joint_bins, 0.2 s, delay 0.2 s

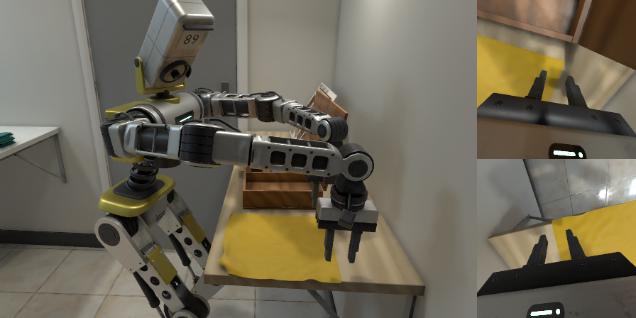R joints 99 25 -112 43 -71 85 92, 602 -272 877, -3 0 -100, -97 -24 3, 37. L joints 94 -10 -98 37 101 -89 -26, 545 -45 877, -3 -1 -100, 95 31 -3, 38. Torso joints 321. Base. Camera 599 -903 1311, -31 89 -34, 95 33 -1

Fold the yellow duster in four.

121 128 128 128 126 121 128 86 120 125 127 122 123 134 125 88 128 128 128 128
